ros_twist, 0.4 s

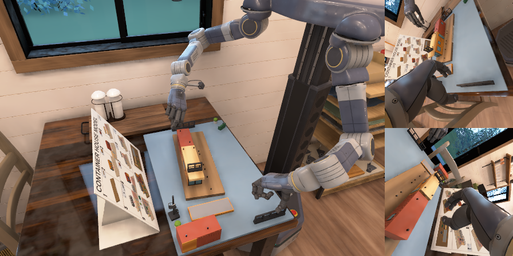R 522 -147 176, 43 6 -90, 31 93 21, 25, tips 15 27 124, 24 67 125, 6 66 125, -10 40 66, -21 39 60. L 441 307 120, 21 5 -98, -15 99 2, 58, tips 15 -10 125, 23 -83 126, 6 -83 125, -10 -40 66, -21 -39 60. Base. Camera 919 585 787, -44 -66 -61, -84 55 1

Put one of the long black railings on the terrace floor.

right_twist: {linear: {x: -0.004, y: -0.025, z: -0.001}, angular: {x: 0.00, y: -0.01, z: 0.00}}
right_gripper: {position: 0.025}
right_thumb: {thumb_x: 0.000, thumb_y: 0.000, thumb_z: 0.000}
right_index: {index_x: 0.000, index_y: 0.000, index_z: 0.000}
right_middle: {middle_x: 0.000, middle_y: 0.000, middle_z: 0.000}
right_ring: {ring_x: 0.000, ring_y: 0.000, ring_z: 0.000}
right_little: {little_x: 0.000, little_y: 0.000, little_z: 0.000}
left_twist: {linear: {x: -0.039, y: 0.007, z: -0.035}, angular: {x: 0.00, y: 0.34, z: -0.61}}
left_gripper: {position: 0.058}
left_thumb: {thumb_x: 0.000, thumb_y: 0.000, thumb_z: 0.000}
left_index: {index_x: 0.000, index_y: 0.000, index_z: 0.000}
left_middle: {middle_x: 0.000, middle_y: 0.000, middle_z: 0.000}
left_ring: {ring_x: 0.000, ring_y: 0.000, ring_z: 0.000}
left_little: {little_x: 0.000, little_y: 0.000, little_z: 0.000}
cmd_vel: {linear: {x: 0.000, y: 0.000}, angular: {z: 0.000}}
